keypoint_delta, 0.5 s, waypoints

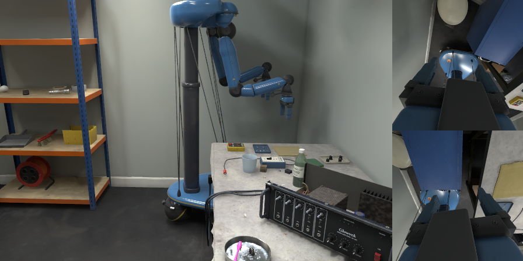R 565 490 1983, 0 100 0, 13 0 -99, 94. L 517 448 2387, 0 100 0, 13 0 -99, 94. Base. Camera 1393, 0 28 96, 100 0 0

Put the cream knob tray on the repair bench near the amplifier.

R508481449535500453495497532 L501501500
